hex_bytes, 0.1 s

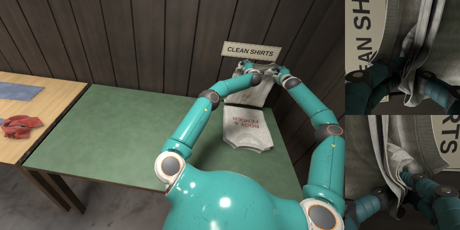R 651 515 954, 16 22 96, 3 -98 21, 0, tips 0 -13 143, 12 2 147, -12 3 147. L 457 505 984, 14 21 97, -3 98 -21, 1, tips 0 14 144, 12 -3 147, -12 -5 147. Base. Camera 1652, 3 69 72, 100 -5 0

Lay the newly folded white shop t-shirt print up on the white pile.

7F47CD7F6800800800FF88008008008008008008008008007FB8327FE80E7FD811FFF800800800800800800800800800800800800
